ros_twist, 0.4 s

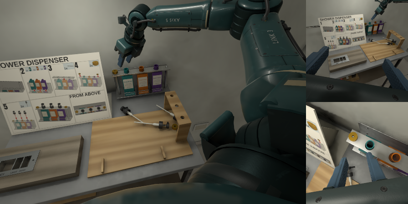R 602 -322 232, 48 12 -87, 21 -98 -2, 38. L 262 330 405, 61 -72 -32, -79 -59 -18, 110. Base. Head -40 44. Camera 92 -53 534, 55 -46 -69, -64 -77 0

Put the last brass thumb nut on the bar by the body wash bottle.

right_twist: {linear: {x: -0.212, y: -0.079, z: 0.044}, angular: {x: 0.03, y: -0.08, z: 0.47}}
right_gripper: {position: 0.038}
left_twist: {linear: {x: 0.000, y: 0.000, z: 0.000}, angular: {x: 0.00, y: 0.00, z: 0.00}}
left_gripper: {position: 0.110}
cmd_vel: {linear: {x: 0.000, y: 0.000}, angular: {z: 0.000}}
head: {pan: 0.00, tilt: 0.00}
